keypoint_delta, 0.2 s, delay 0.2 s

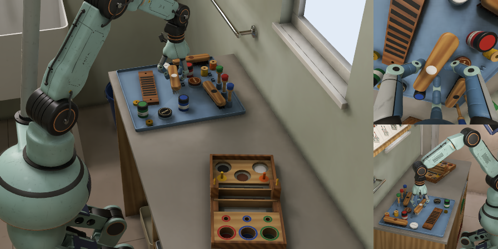R -37 1117 1736, 0 100 0, 99 0 13, 37, tips 0 -32 147, 19 14 145, -19 14 145. Base. Camera 1189, 0 61 79, 100 0 0

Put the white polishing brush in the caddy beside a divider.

R522454435517500496483500503t500512496i495494497m506493497 B500500500
